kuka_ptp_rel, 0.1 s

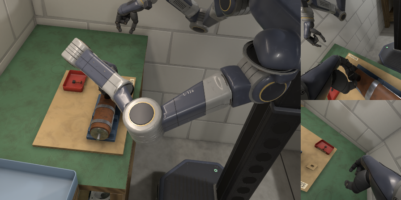R joints 65 50 -61 115 38 -91 25, 483 -287 1054, 6 0 -100, 100 -5 6, 17, tips 15 25 124, 15 70 126, 7 44 74, -10 40 66, -21 39 59. L joints 18 74 -77 61 105 -83 -76, 504 11 988, 0 1 -100, 43 90 1, 28, tips 15 -25 124, 24 -67 125, 6 -68 125, -9 -42 56, -22 -41 51. Torso joints 646. Base. Camera 338 762 1685, 1 -72 -70, -99 -8 8

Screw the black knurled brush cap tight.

R: PTP_REL {A1 -0.05, A2 0.06, A3 0.05, A4 -0.06, A5 0.05, A6 -0.01, A7 0.00}
R: GRIP(16.7)
L: PTP_REL {A1 3.39, A2 0.16, A3 -2.54, A4 6.13, A5 -4.26, A6 6.61, A7 13.30}
L: GRIP(32.2)
L: SET_ring({ring_x 0.3, ring_y 0.3, ring_z 1.6})
